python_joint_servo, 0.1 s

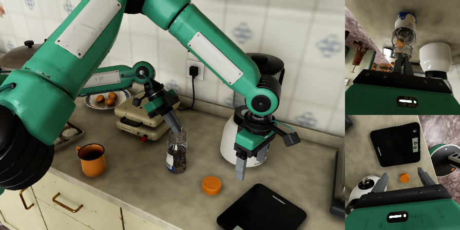R joints 121 4 122 105 63 52 -156, 438 -604 184, 0 -2 -100, -90 43 -1, 85. L joints 68 -19 -69 53 -97 68 -43, 553 -357 162, -18 -62 -76, 96 -27 0, 7. Torso joints 754. Camera -146 -614 689, 79 31 -54, 37 -93 0
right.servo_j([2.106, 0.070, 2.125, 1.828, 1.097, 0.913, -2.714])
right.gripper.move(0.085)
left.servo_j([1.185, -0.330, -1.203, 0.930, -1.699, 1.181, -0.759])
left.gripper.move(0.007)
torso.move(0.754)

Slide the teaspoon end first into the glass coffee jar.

left.servo_j([1.179, -0.329, -1.207, 0.928, -1.701, 1.176, -0.763])
left.gripper.move(0.000)
